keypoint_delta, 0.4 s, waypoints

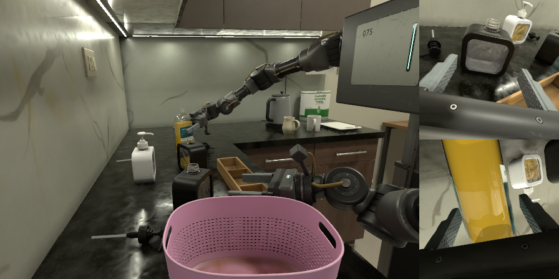R -133 222 1077, -65 31 -70, 73 0 -68, 85. L 67 241 504, -90 14 41, 41 0 91, 90. Camera 331, -1 25 97, 100 3 0

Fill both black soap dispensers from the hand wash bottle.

R500500500528500472470501527 L500500500
